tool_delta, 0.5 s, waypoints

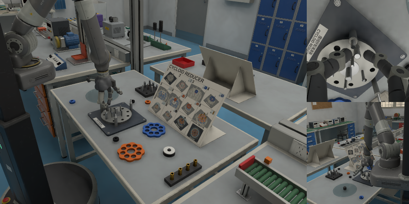R -246 650 1148, 2 100 6, 31 -6 95, 21, tips 0 -23 176, 30 120 161, 0 21 178, -30 120 161. Base. Camera 722, 1 48 87, 100 -2 0

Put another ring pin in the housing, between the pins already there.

R500502469500500500501t500499500i500506495m500501500r500506495 B500500500
